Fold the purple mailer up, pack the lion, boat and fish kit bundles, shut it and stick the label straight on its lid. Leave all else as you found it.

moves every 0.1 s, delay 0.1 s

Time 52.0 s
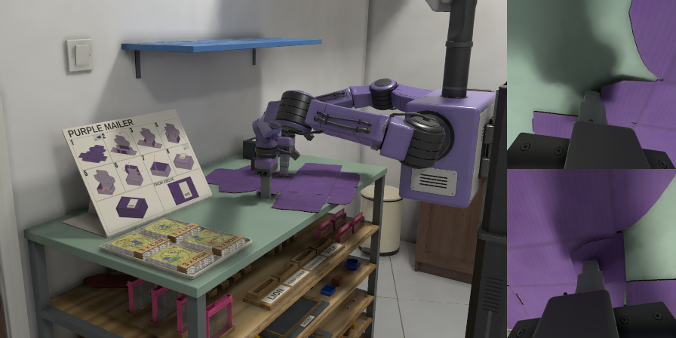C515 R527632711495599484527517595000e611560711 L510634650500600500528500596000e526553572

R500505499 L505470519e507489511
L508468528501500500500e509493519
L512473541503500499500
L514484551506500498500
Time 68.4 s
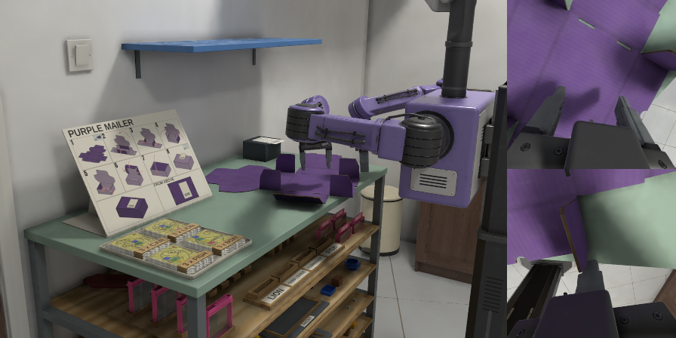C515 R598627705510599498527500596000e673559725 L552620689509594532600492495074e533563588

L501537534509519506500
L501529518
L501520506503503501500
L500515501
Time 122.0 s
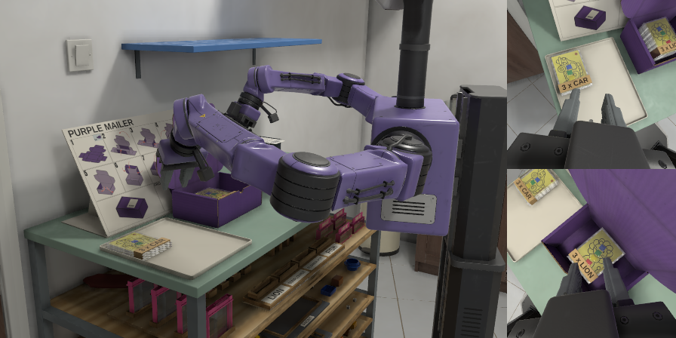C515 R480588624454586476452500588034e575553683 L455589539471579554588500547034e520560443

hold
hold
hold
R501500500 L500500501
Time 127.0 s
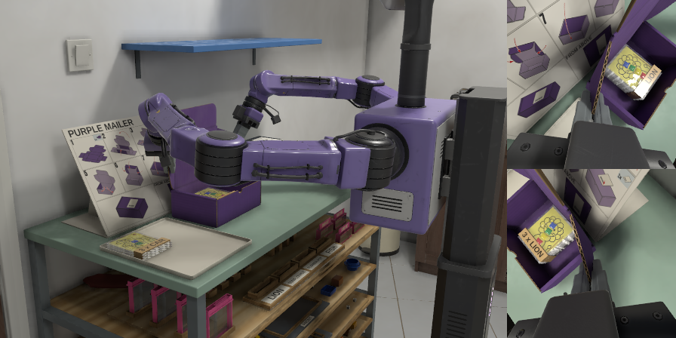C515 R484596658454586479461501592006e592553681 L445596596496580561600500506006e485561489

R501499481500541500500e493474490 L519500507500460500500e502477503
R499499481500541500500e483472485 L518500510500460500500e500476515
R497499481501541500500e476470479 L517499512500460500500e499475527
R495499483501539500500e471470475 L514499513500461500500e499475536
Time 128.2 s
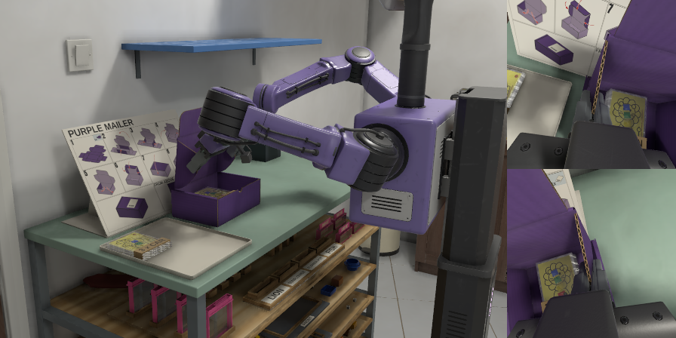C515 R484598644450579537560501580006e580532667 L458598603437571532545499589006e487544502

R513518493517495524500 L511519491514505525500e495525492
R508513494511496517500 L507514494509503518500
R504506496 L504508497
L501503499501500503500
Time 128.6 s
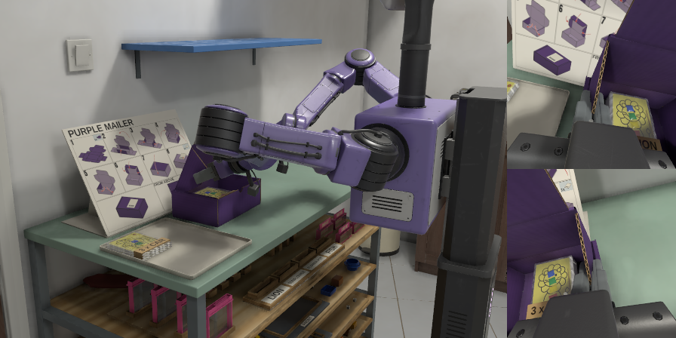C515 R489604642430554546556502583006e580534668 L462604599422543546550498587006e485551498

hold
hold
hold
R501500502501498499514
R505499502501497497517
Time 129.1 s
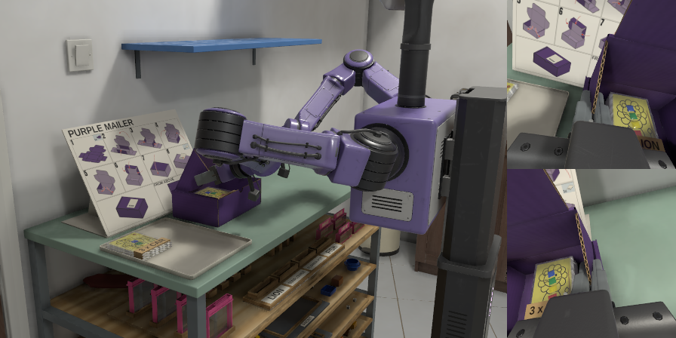C515 R489604642428551547555502583006e580535668 L463604599421541546550498587006e485552498

R520495495498496491500
R536488490495494483514
R536472497497490475500e545480509
R527458510501484470515e548483509
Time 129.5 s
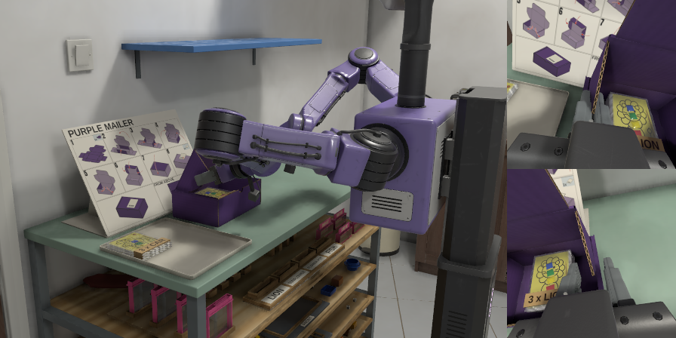C515 R494603641431558543552499586037e585532670 L463604599421540547550498586006e485552498

R515448521504479468500e541488507
R507445524505476469512e528491503
R497446523508472472500e511494499
R486448521510469477512e496496496
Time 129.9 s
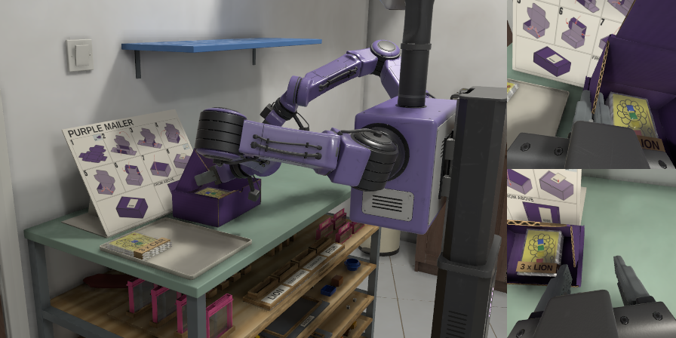C515 R502587646447579532529481594064e600527673 L463604599421541546550498587006e485552498

R478451521512466480500e485497494
R475454520513466482504e478497491
R472461513514466484500e471498488
R469470504514465486500
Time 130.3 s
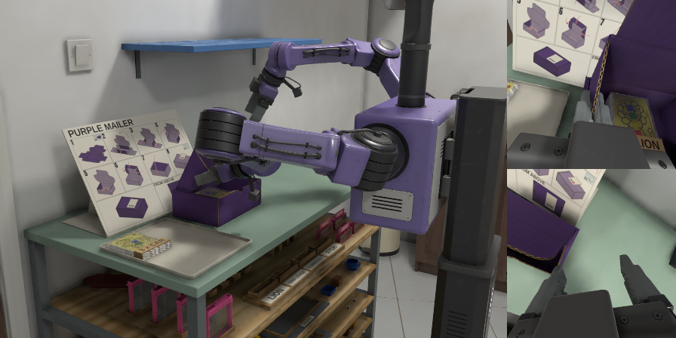C515 R496570653458587525486466593080e597526671 L463604599421541546550498587006e485552498

R466479494514465487500
R464486487514465489500
R463492475512468489500
R463498463508473489500e453505468
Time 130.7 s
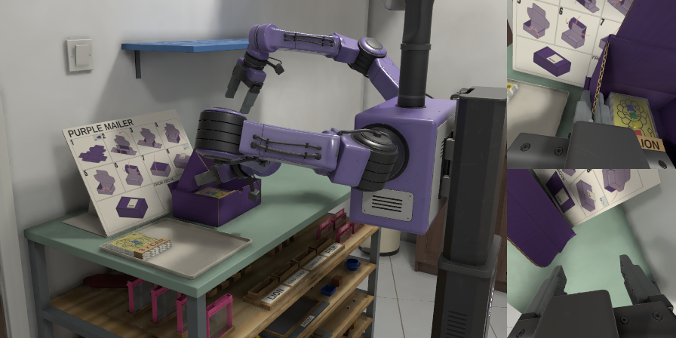C515 R485561652463590523444459572080e584526665 L463604599421541546550498587006e485552498

R466505449502481488500e450506460 L499501500500500500500
R472511442498487488500e454507457
R488513452498493491500e473503471
R504513468e493500491
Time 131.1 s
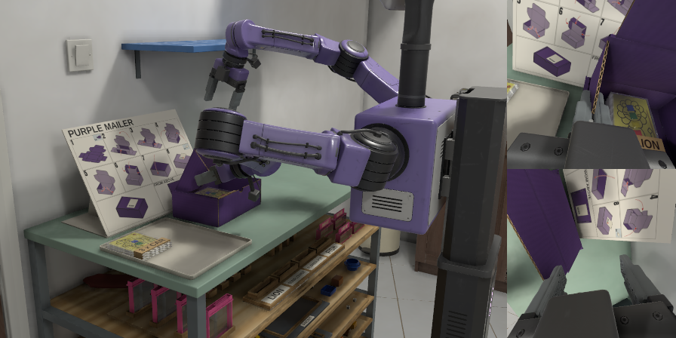C515 R474562637471594518422465552080e568527652 L463604599421541546550498587006e485552498

R517513482500499501500
R522516487501500504500
R521521489502500505500
R517527489503500504500
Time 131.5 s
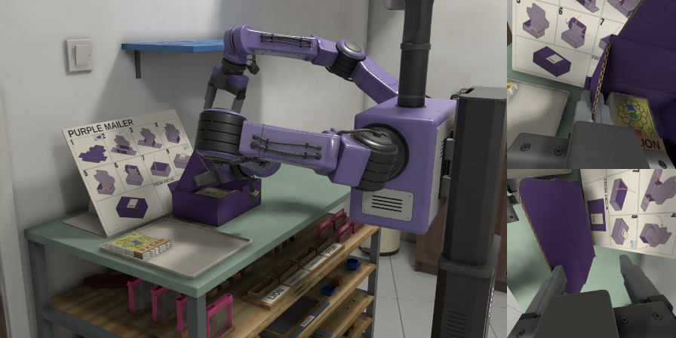C515 R477566628472594517420467550079e568526652 L463605599421540547550498586006e485552498

R512532492503500504500 L499499500
R506536495503500504496e504509512
R500537500502500504500e499513511
R495536504502500503489e495515508
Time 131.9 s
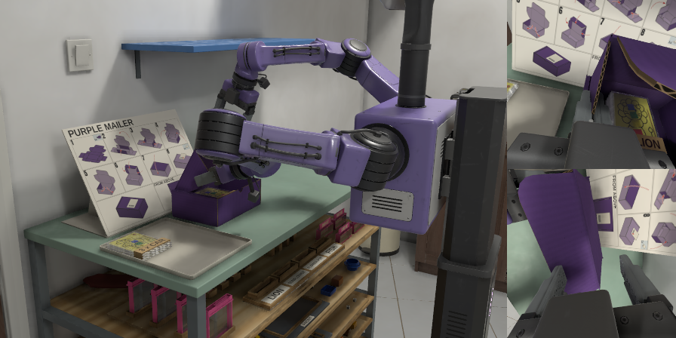C515 R481576625467592521422461549079e572527656 L463605599421540547550498586006e485552498

R491532506
R490527507
R490520506
R493513506500500500496
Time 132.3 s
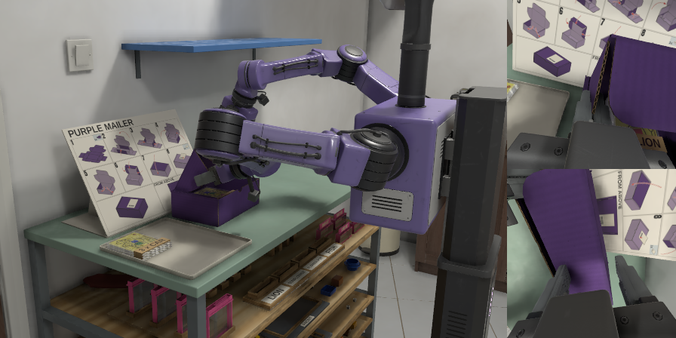C515 R479586626464591522423458548067e570531658 L462605599421540546550498587006e485552498

R499503502498500497500
R505496498496500494493
R509490494494500491500
R510489493494500490500
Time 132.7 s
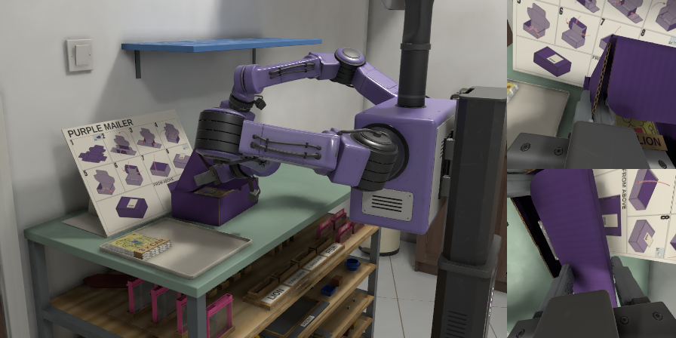C515 R479589627467592520422461549057e569532658 L462605599421541546550499587006e485552498

R508492495495500492500
hold
hold
hold
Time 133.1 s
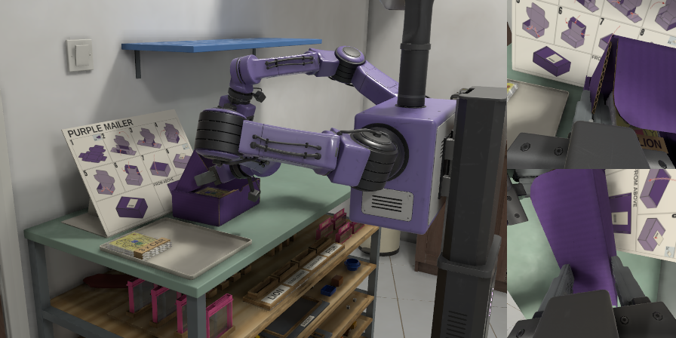C515 R481586625476596514418472550057e569531657 L463605599421541547550498586006e485552498

R500500500
hold
L500500499499501500510
L501499497499502501509
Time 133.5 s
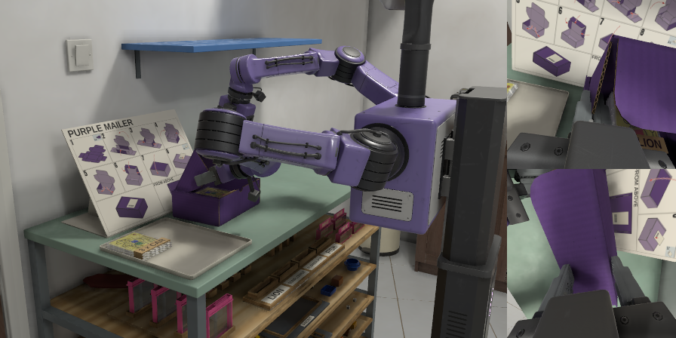C515 R481586625476596514418472551057e569531657 L463605599421541547550498586006e485552498

L509499492498503500500
L521499486497502497500
L526500480494501493500
L524501476492500488500
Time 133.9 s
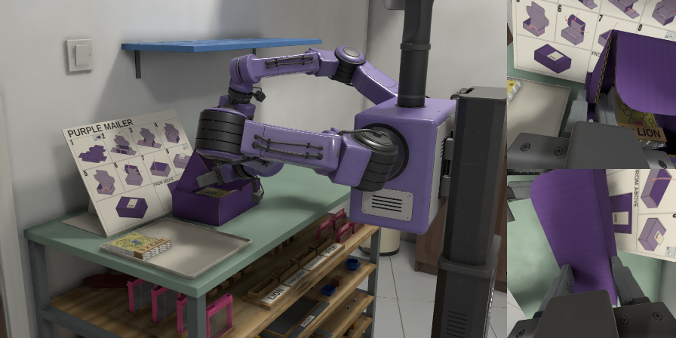C515 R481586625476596514418472551057e569531657 L467604596423543548553500585016e486551495

L511503470494500483520
L492504461502501478500
L475505461505501477540
L464507471503501481536
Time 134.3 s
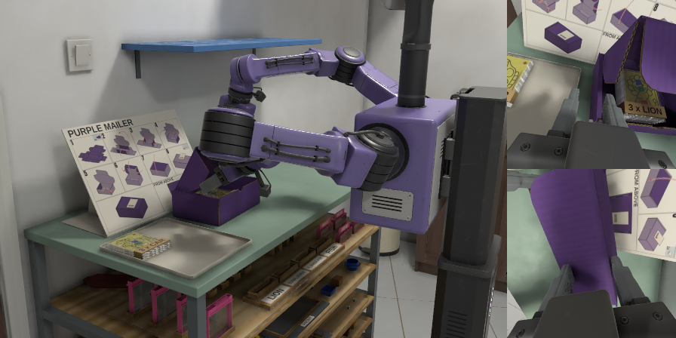C515 R481586625476596514418472551057e569531657 L469606585434559546553492585050e489549484

L459509490497502485537e506505485
L457512508494502487500
L464510516494502489500
L478506512
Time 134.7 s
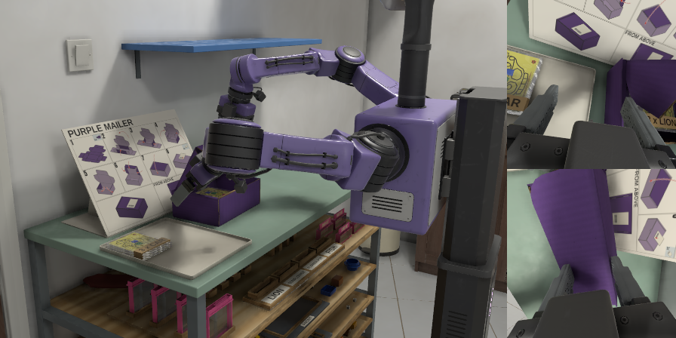C515 R481585625476596514418472551057e569531656 L455609582447571546552485584094e492552474

hold
hold
hold
hold
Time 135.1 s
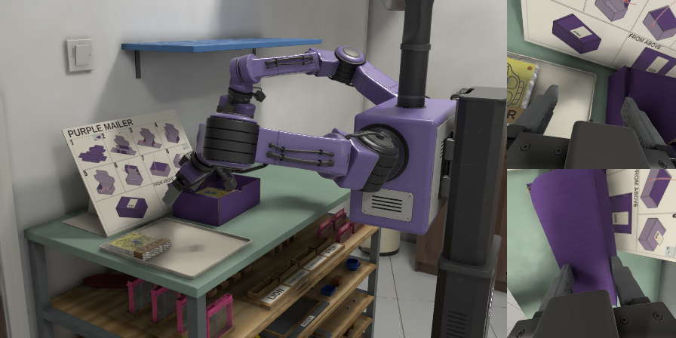C515 R481585625476596514418472551057e569531657 L452610584450574545552484584094e490551478

L498506509498498498500
L497512517497497496500
L498515517497498496500
L499514510
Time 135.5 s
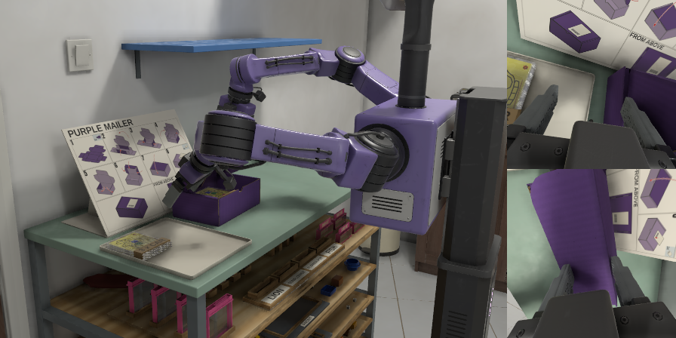C515 R481585625476596514418472551057e569531657 L451612587452577542550485585094e489550482

L500511503
L500510500
L501510500
hold
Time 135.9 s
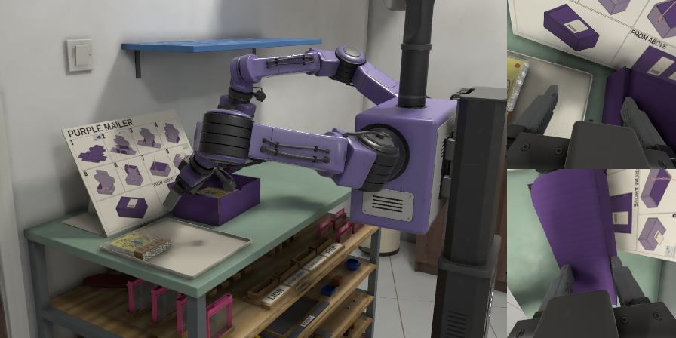C515 R482585625476596514418472551057e569531657 L451614589452577543549483585094e488550486

L500509500498500499500
hold
hold
hold
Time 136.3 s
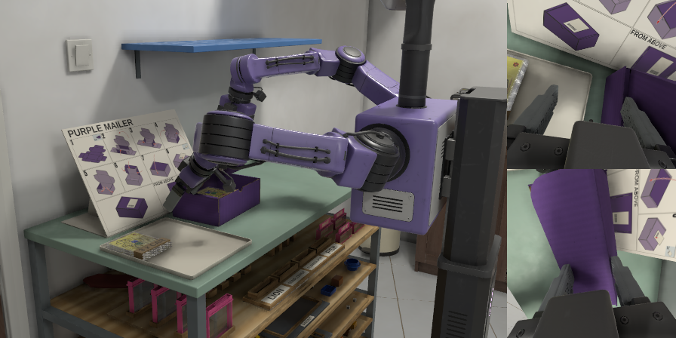C515 R482585625476596514418472550057e569531657 L451615589453577544549482585094e488551485

R497507506504499506500
R497512509508497512497e510504513
R500520508511497517500e514503516
R505525503512499519500e513502514
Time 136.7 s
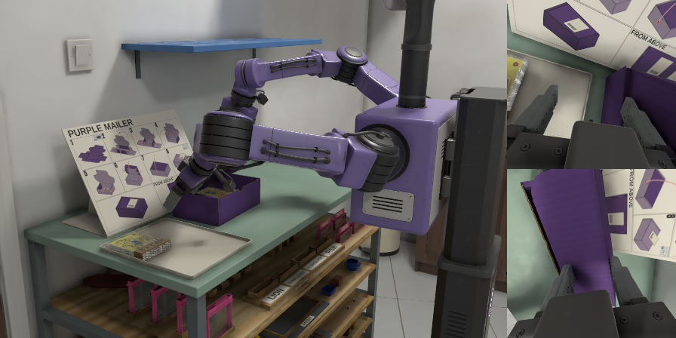C515 R481587626468593519420463547054e570532658 L451615589453576544549481585094e488551485

R508529498512500520500
R509530495512500520497
R509532495510499518500
R508533495508499515500e496505500
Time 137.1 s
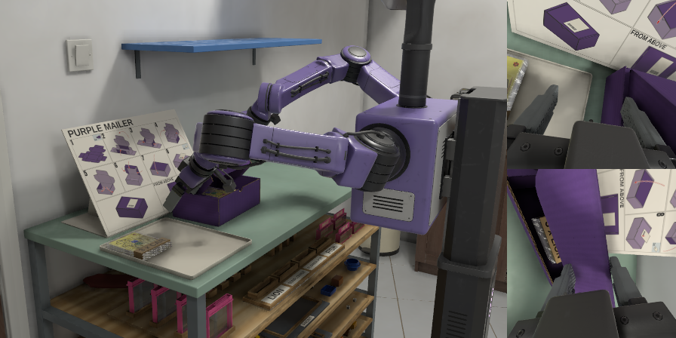C515 R484596625447579531432439540052e574532662 L451615589453576544549482585094e488551485

R506533497e493509500
R504531498502500504500e491511499
R501523500
hold
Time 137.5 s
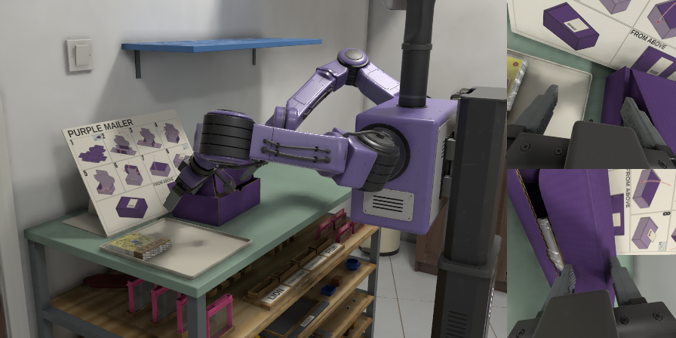C515 R487606624439571535439429535052e572533662 L451615589453577544549482585094e488551485

hold
hold
hold
R503504499496500493504
R509506496493500487509
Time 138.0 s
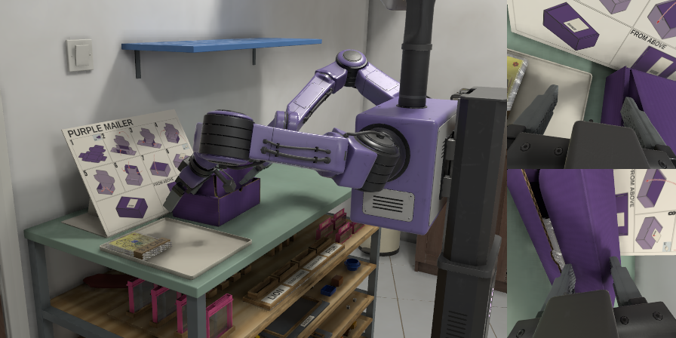C515 R487607624439571535439429535052e572534662 L451615589453577544549482585094e488551485

R513510493490500482500
R514514492489500481500e500506504
R514517491489500481500e497510504
R513520492489500482500
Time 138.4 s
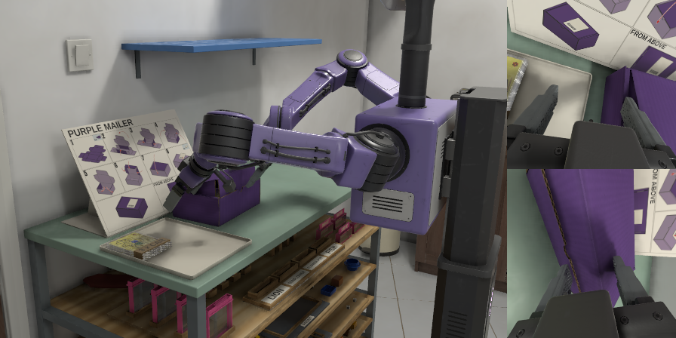C515 R491610622452583528428444541062e572535662 L451615589453577544549481585094e488551485

R509520494492500487500
R506520497495500492503
R503515499 L500508499
R501508500499500498500
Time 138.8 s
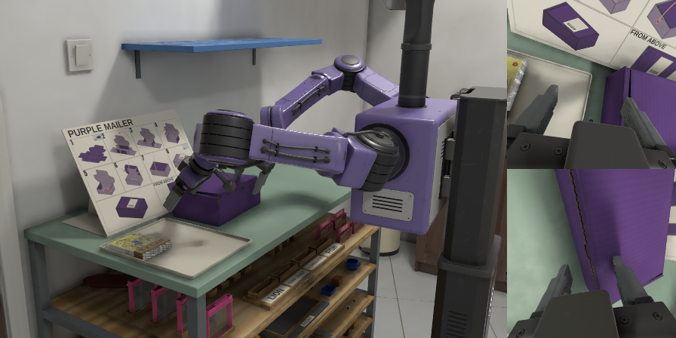C515 R495616619466592519420461546064e571538663 L451615589453577544549481585094e488551485

hold
hold
hold
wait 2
R499492501 L499496498
